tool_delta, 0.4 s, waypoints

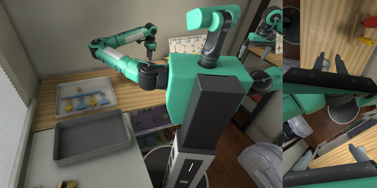R 609 422 805, 0 100 0, -100 0 9, 110. L 72 605 1107, 0 100 1, -32 -1 95, 33. Base. Camera 890, 1 66 75, 100 -2 0

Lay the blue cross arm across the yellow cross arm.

R500500500 L636510553500501500500 B500500500
